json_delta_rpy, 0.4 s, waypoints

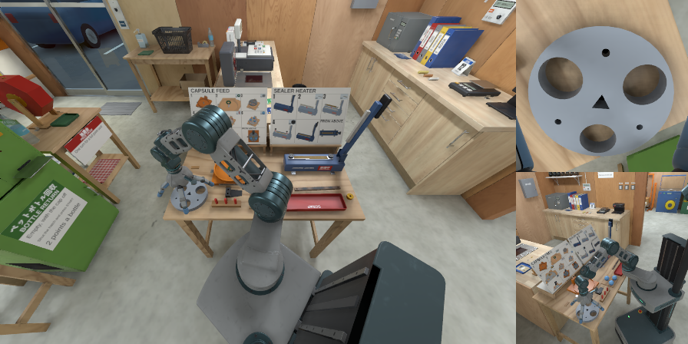R 544 -50 49, 0 0 -100, 60 80 0, 160, tips 0 -120 140, 121 0 140, 0 120 140, -119 0 141. Base. Head -52 50. Camera -12 103 746, 40 -50 -77, -78 -62 0

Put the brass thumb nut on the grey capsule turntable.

{"arm": {"position": {"x": 0.6, "y": -0.8, "z": -8.7}, "thumb": {"thumb_x": 0.0, "thumb_y": 5.8, "thumb_z": 3.5}, "index": {"index_x": -5.8, "index_y": 0.0, "index_z": 3.4}, "middle": {"middle_x": 0.0, "middle_y": -5.5, "middle_z": 3.2}, "ring": {"ring_x": 5.3, "ring_y": 0.0, "ring_z": 2.9}}, "head": {"pan": 0.1, "tilt": 0.0}}
